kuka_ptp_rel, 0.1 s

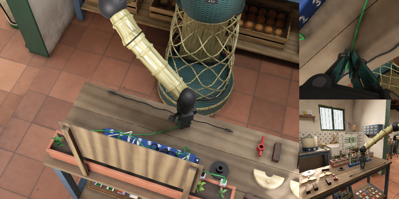R joints 107 23 50 95 107 55 125, 768 -43 826, -1 4 -100, -90 -44 -1, 11. Torso joints 642. Base. Camera 1556 -59 2308, -51 -10 -85, -18 98 0

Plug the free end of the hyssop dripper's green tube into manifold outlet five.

PTP_REL {A1 1.81, A2 0.35, A3 -0.30, A4 1.60, A5 -1.26, A6 0.07, A7 0.03}
GRIP(0.0)
